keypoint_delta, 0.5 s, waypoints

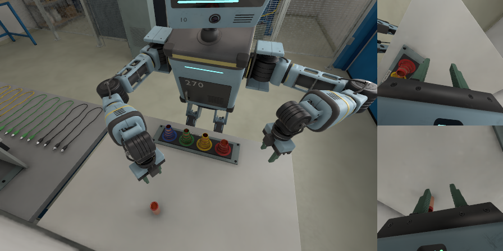R -141 620 284, 1 100 1, 74 -2 68, 47. L 311 574 355, -1 100 0, 20 0 -98, 51. Base. Camera 727, 0 75 66, 100 0 0

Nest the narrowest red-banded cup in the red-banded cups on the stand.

R479502459499500497499501498 L500500500500500500500500500 B499500500
